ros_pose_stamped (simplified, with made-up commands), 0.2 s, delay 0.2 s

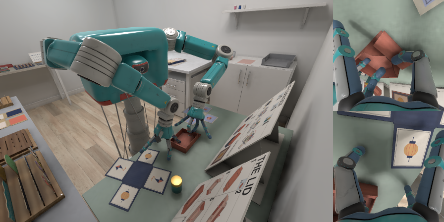R 353 -67 16, -4 -20 -98, -98 19 0, 113, tips 0 -64 123, 96 0 109, 0 63 123, -95 0 110. L 376 106 21, 12 -46 -88, -20 86 -47, 21, tips 0 17 111, 94 0 111, 0 -17 111, -93 0 111. Base. Camera 760 -350 508, -67 53 -52, 65 76 -5
right_pose: {position: {x: 0.3528, y: -0.0668, z: 0.0165}, orientation: {x: 0.634, y: -0.766, z: 0.067, w: 0.080}}
right_gripper: {position: 0.1135}
right_thumb: {thumb_x: 0.0000, thumb_y: -0.0638, thumb_z: 0.1232}
right_index: {index_x: 0.0957, index_y: 0.0000, index_z: 0.1091}
right_middle: {middle_x: 0.0000, middle_y: 0.0631, middle_z: 0.1232}
right_ring: {ring_x: -0.0950, ring_y: 0.0000, ring_z: 0.1097}
left_pose: {position: {x: 0.3756, y: 0.1060, z: 0.0206}, orientation: {x: -0.113, y: 0.963, z: -0.241, w: 0.035}}
left_gripper: {position: 0.0207}
left_thumb: {thumb_x: 0.0000, thumb_y: 0.0167, thumb_z: 0.1109}
left_index: {index_x: 0.0935, index_y: 0.0000, index_z: 0.1110}
left_middle: {middle_x: 0.0000, middle_y: -0.0174, middle_z: 0.1107}
left_ring: {ring_x: -0.0931, ring_y: 0.0000, ring_z: 0.1113}
base: {forward: 0.0000, left: 0.0000, turn_left: 0.000}

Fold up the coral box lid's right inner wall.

right_pose: {position: {x: 0.3510, y: -0.0676, z: 0.0079}, orientation: {x: 0.633, y: -0.762, z: 0.086, w: 0.106}}
right_gripper: {position: 0.1141}
right_thumb: {thumb_x: 0.0000, thumb_y: -0.0635, thumb_z: 0.1231}
right_index: {index_x: 0.0967, index_y: 0.0000, index_z: 0.1085}
right_middle: {middle_x: 0.0000, middle_y: 0.0634, middle_z: 0.1230}
right_ring: {ring_x: -0.0892, ring_y: 0.0000, ring_z: 0.1143}
left_pose: {position: {x: 0.3720, y: 0.1245, z: 0.0250}, orientation: {x: -0.114, y: 0.965, z: -0.233, w: 0.029}}
left_gripper: {position: 0.0388}
left_thumb: {thumb_x: 0.0000, thumb_y: 0.0284, thumb_z: 0.1124}
left_index: {index_x: 0.0963, index_y: 0.0000, index_z: 0.1083}
left_middle: {middle_x: 0.0000, middle_y: -0.0241, middle_z: 0.1107}
left_ring: {ring_x: -0.0962, ring_y: 0.0000, ring_z: 0.1082}
